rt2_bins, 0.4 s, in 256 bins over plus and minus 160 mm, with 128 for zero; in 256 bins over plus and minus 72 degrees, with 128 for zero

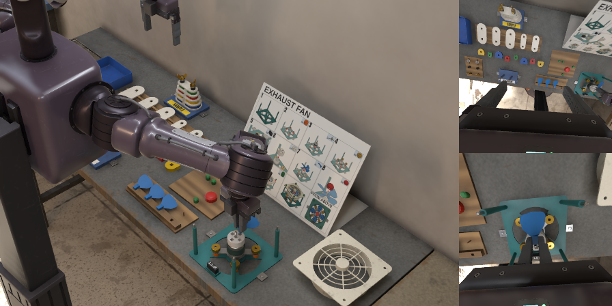R 353 -332 114, 0 0 -100, -9 -100 0, 11. L 511 114 467, 0 0 -100, 0 -100 0, 110. Base. Camera -576 -1173 1452, 55 52 -65, 68 -73 -1

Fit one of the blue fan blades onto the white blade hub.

0 128 128 126 128 128 128 255 128 128 128 128 128 128 0 128 128 128
